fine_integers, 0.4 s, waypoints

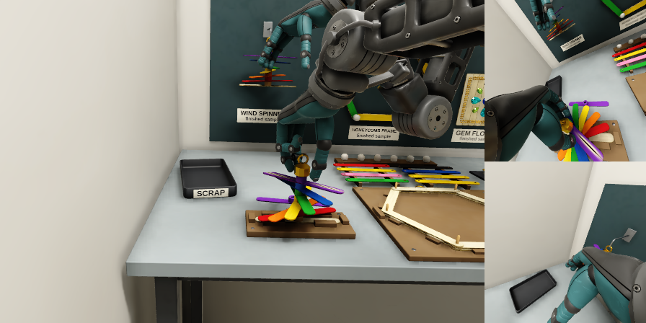R 465 -158 267, 29 26 -92, 67 -74 0, 96, tips 15 -12 123, 21 106 124, 4 106 125, -13 107 122. L 450 75 110, -1 1 -100, -48 88 1, 36, tips 15 -21 124, 23 -72 125, 6 -72 125, -10 -40 66. Camera 570 639 300, -3 -95 -31, -100 2 3
46510,-15757,26717,-27475,-10622,-5572,9600,1492,-1201,12307,2112,10563,12425,394,10632,12533,-1256,10667,12163,44977,7512,11012,7694,-30391,-162,3587,1514,-2114,12440,2346,-7187,12522,646,-7215,12508,-1012,-4016,6597

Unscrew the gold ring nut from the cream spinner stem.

46552,-15754,26776,-27472,-10625,-5577,9600,1492,-1201,12307,2112,10562,12425,393,10631,12533,-1256,10666,12164,45225,7577,11131,-1065,-31368,-50,3643,1532,-2179,12438,2347,-7181,12524,647,-7220,12504,-1012,-4016,6607
